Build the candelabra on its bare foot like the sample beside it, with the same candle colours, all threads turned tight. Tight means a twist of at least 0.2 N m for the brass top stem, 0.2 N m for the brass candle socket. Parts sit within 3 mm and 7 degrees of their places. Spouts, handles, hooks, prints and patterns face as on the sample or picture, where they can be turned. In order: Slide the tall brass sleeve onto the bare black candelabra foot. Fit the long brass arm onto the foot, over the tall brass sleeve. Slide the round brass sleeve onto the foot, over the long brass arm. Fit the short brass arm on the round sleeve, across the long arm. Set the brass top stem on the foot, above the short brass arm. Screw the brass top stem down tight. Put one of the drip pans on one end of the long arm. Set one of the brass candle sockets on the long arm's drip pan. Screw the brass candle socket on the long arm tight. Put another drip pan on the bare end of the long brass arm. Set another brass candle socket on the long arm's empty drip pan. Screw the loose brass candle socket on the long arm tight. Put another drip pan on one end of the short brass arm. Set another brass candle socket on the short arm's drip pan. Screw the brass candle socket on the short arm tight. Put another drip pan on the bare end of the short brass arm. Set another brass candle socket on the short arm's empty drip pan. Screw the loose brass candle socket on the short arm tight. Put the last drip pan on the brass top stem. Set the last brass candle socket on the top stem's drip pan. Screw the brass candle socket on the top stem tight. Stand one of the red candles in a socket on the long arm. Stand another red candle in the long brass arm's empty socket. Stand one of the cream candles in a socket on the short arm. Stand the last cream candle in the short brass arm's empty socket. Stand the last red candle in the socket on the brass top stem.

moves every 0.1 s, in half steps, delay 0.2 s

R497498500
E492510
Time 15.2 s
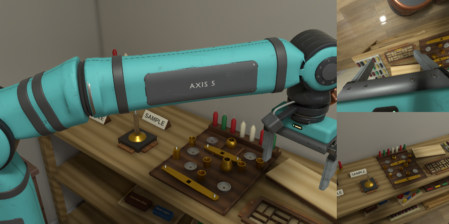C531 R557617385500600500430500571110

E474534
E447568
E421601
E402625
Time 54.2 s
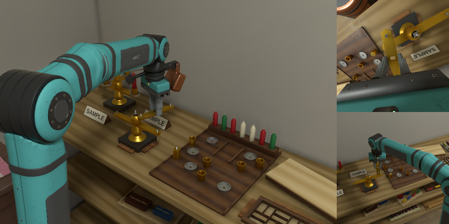C531 R483659516500600500441500581028

R465486508500476500500
R484494504
hold
hold
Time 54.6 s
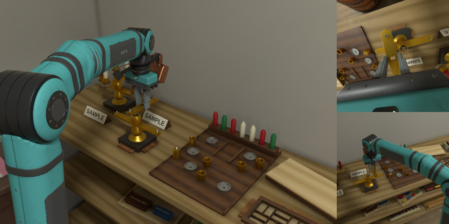C531 R473655519500600500424500565028

R500498497
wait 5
R502496496
hold
hold
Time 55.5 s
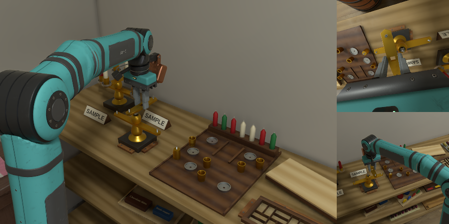C531 R473656519500600500423500564028

hold
R488500507
R476506518
R465512527
R465516527
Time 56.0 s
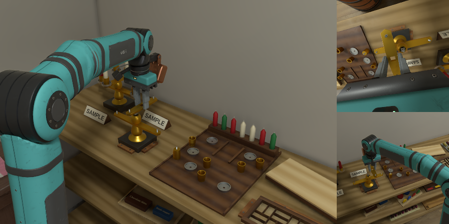C531 R472656520500600500423500564028

R474520516
R488526507
R497530500
R499530498
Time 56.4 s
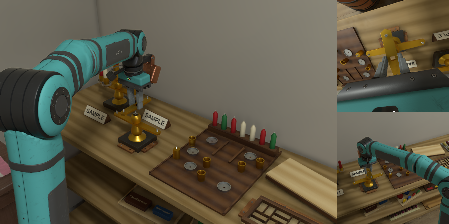C531 R467659524501600500423501564028

R499526496
R499520498
R500510497
R500506497
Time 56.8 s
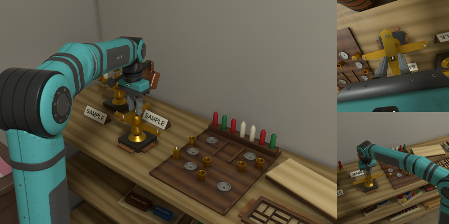C531 R466665525500600500423500564028

hold
hold
R500498497500500500510
hold
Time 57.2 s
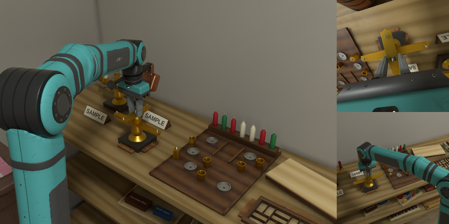C531 R466667525500600500423500564028

hold
R500498497
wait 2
R500486497
R500466497
R513448487500494500500
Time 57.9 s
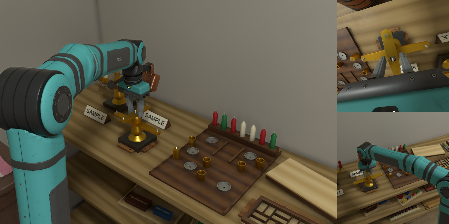C531 R466667525500600500423500564038

R532436473500488500500
R557452453500478500500
R575486441500472500500
R585522433500468500500
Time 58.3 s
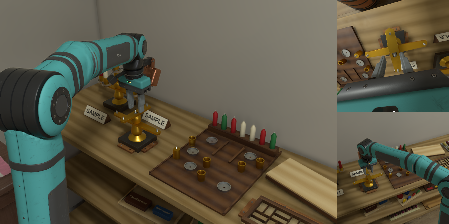C531 R469658522500600500421500561038

R589542431500468500500
R587550432500468500500
R584554433500468500500
R577564438500470500500
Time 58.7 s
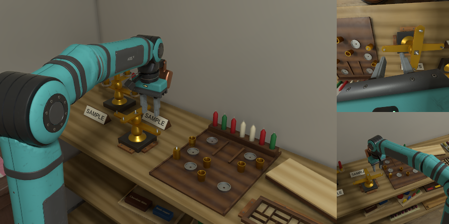C531 R482661512500600500412500547038

R570574444499474498500
R556574455499478498500
R542562466499484498500
R525540479
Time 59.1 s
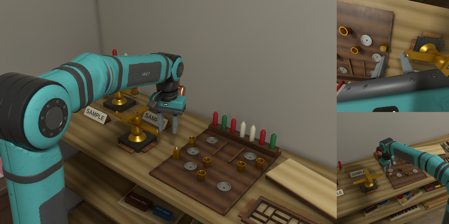C531 R496672501499600500404499529038

R512518489500496500500
hold
hold
hold
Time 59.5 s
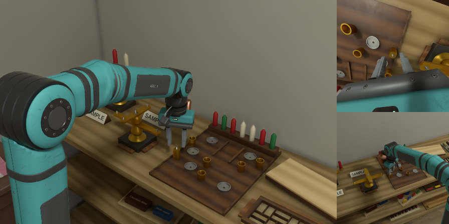C531 R502681497500600500403500522038

hold
hold
hold
R498498498
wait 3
R500512498
R500526500
R500540500
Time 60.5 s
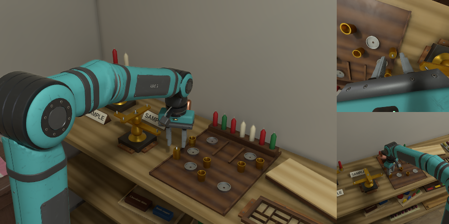C531 R502681497500600500402500522038

R500544498
R500540498
R500530498
R500518498
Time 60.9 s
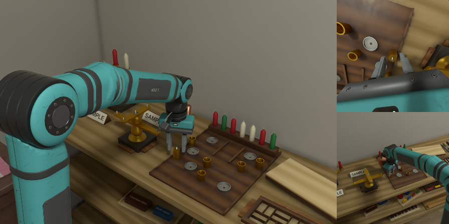C531 R502689497500600500402500522038

hold
hold
hold
R500496498500500500462
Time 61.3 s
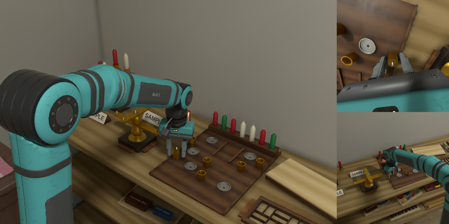C531 R502692497500600500402500522038

hold
hold
hold
hold
hold
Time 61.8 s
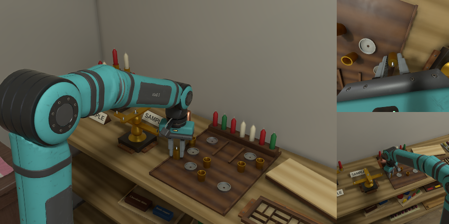C531 R502692497500600500402500522026

R498476500
R494452501502498500500
R484420510502494500500
R471400519500488500500
R458390532500484500500
R448394538500480500500
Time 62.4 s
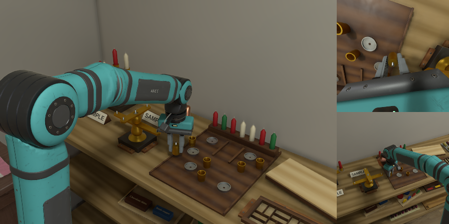C531 R501683498500600500402500520026

R433408548500476500500
R423424557500470500500
R414438565500466500500
R411446566500466502500
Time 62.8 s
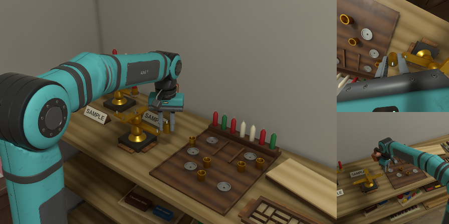C531 R493667504500600500400500509026

R410448565500466502500
R412452565500466502500
R425460554500472500500
R447472540500478500500
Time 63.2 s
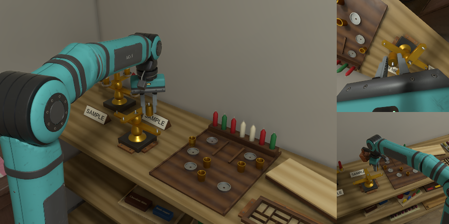C531 R477657516500600500401500489026

R472484518
R488494507
R496500499
hold
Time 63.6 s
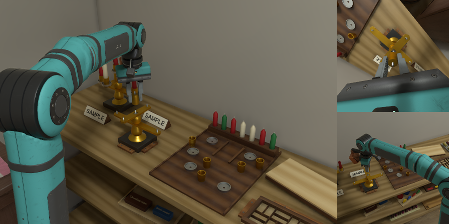C531 R466652524501600499403500474026

hold
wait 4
R501498496
hold
hold
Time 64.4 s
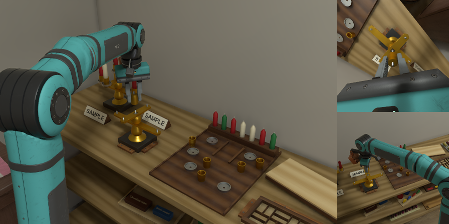C531 R466652525500600499403500474026

hold
R501514498
R502530499
R502538499
R501530498
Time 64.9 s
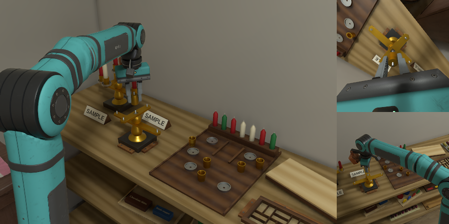C531 R466654524500600499403500474026

R499522498
R499518498
R501512498
hold
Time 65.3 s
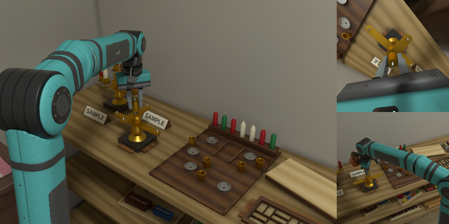C531 R466659525500600499403500474026

hold
R501500498502542501500
R501500498502584501500
R500500498502616500500
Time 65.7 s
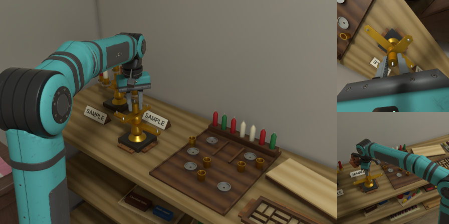C531 R466661525500600499403500474026

R500500498500622500500
R500500498502624500500
R501500497502624499500
R501500497502626499500
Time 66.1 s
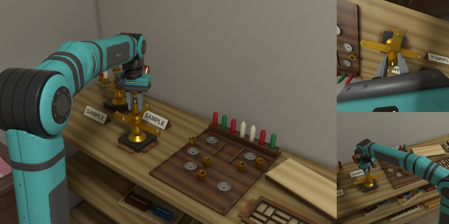C531 R466661525500600500408500540026

R500500497500626500500
R500500497500626500500
R501500498500624500500
R501500498500624500500
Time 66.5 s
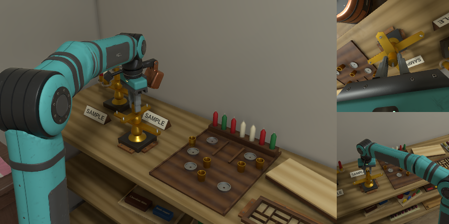C531 R466661525500600500453500588026

R500500498500624500500
R502500498500626500500
R501500498500626500500
R501500497500624500500
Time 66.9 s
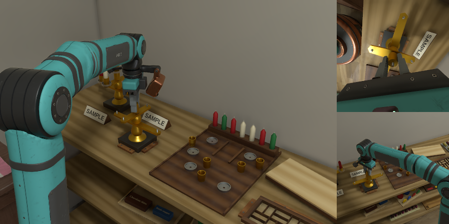C531 R466661525500600500526500597026

R500500497500624500500
R500500497500624500500
R501500498500618500500
R501500498500584500500
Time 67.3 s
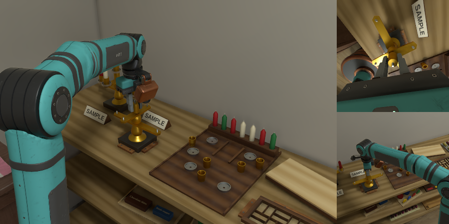C531 R466661525500600500585500552026

hold
hold
hold
hold
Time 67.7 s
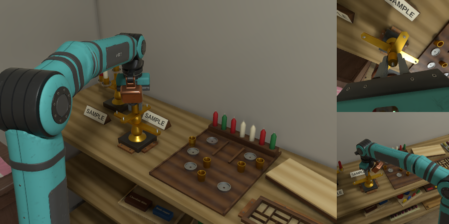C531 R466661525500600500600500500026

R500500496500454500510
R500498496500408500500
R500498496500372500500
R500494498500366500500
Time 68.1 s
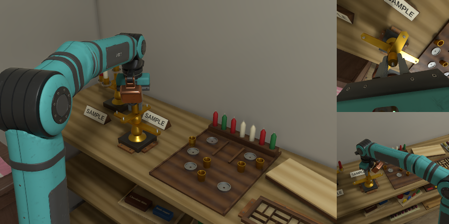C531 R466661525500600500600500505031

R499496497500364500500
R500496497500364500500
R500498497500364500500
R501496497500364500500
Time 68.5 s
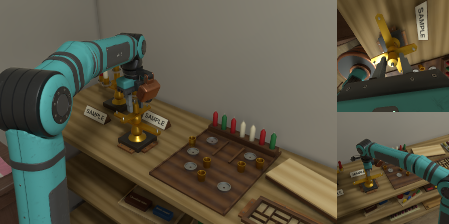C531 R466661525500600500567500575036

R499498498500364500500
R500496498502364500500
R500498498502366500500
R501496496502366501500
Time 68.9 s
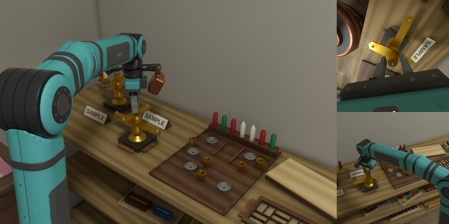C531 R466661525500600499489501599036

R500498496500364500500
R500496497500364500500
R499498498500364500500
R499498498500364500500
